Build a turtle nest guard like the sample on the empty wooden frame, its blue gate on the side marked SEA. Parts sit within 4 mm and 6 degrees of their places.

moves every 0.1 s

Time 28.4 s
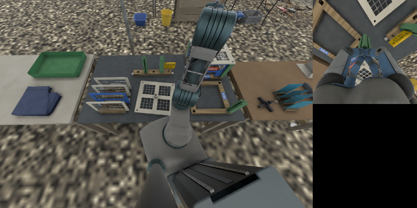C564 R570634400500600500499500600003t500488657i510500657m500510657r489500658e545548336

R558500497t500528481i461498468r540499467
R559500498i461498468r540498467
R559499499i461498468r540498467
R558499500i461498468r540498466
R558499501i461498468r540498466
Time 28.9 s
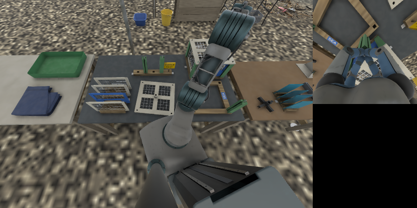C564 R601634399500600500499500600003t500488657i510500657m500510657r489500658e562553341

R558500501i461498468r540498467
R558500502i461498468r540498466
R558499502i461498468m499463469r540498466
R557499502500501499500i461498468m499463469r540498466
R553501501i461498468m499463469r540498466
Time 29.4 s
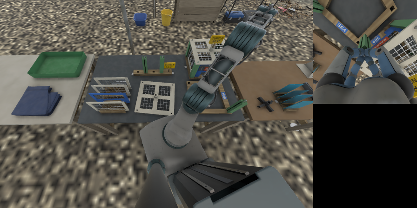C564 R633634400500600499500501600003t500488657i510500657m500510657r489500658e584565347

R547504502i461498468m499463470r540498467
R531512502i461498468m499463470r540498467
R514520501i461498468m499463470r540498467
R503518501i461498468m499463470r540498467
R500512501i461498469m499463470r540498467
